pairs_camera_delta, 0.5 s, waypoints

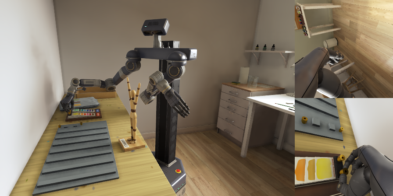R -594 108 1361, -1 96 27, -26 26 -93, 2, tips 18 34 106, 18 60 108, 7 44 65, -10 41 58, -21 40 53. L 200 67 1051, 69 55 47, -14 -54 83, 96, tips 15 12 123, 21 -106 124, 4 -106 125, -13 -107 122, -28 -104 102. Base. Camera 533, 1 -96 -27

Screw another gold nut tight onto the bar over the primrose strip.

R: position x=+2 y=+0 z=+0 rotation rx=-0.1 ry=+21.4 rz=+5.7 grip=-2 thumb thumb_x=+1 thumb_y=+3 thumb_z=-2 index index_x=+0 index_y=-3 index_z=-2 middle middle_x=+0 middle_y=+1 middle_z=-2 ring ring_x=-1 ring_y=+2 ring_z=-2 little little_x=+0 little_y=+1 little_z=-1 | L: position x=+0 y=+0 z=+0 rotation rx=+0.1 ry=+0.0 rz=+0.1 | base forward=+0 left=+0 turn_left=+0.0
